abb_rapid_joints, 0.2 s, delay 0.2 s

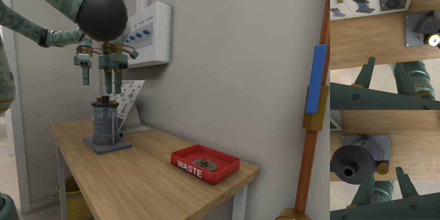R joints 58 21 -65 102 108 -134 -74, 415 -72 219, 0 0 -100, 22 -98 0, 42. L joints 78 47 -86 117 112 -107 -96, 392 190 245, 0 0 -100, -34 -94 1, 38. Torso joints 447. Base. Camera 177 -655 240, 63 77 -14, 78 -63 3
T_ROB_R: MoveAbsJ [57.7,20.9,-64.9,102.0,108.3,-133.5,-73.7], vmax, fine, tool0;
T_ROB_R: g_MoveTo 42.1;
T_ROB_L: MoveAbsJ [77.6,46.8,-85.9,116.5,111.8,-107.0,-96.3], vmax, fine, tool0;
T_ROB_L: g_MoveTo 38.4;
Set_torso [447.2];
Set_base [0.0,0.0,0.0];

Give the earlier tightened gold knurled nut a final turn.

T_ROB_R: MoveAbsJ [52.2,19.3,-63.6,99.5,100.0,-130.4,-78.9], vmax, fine, tool0;
T_ROB_L: MoveAbsJ [76.8,56.1,-84.3,119.6,112.9,-106.8,-102.6], vmax, fine, tool0;
Set_torso [446.4];
Set_base [0.2,-0.2,0.0];
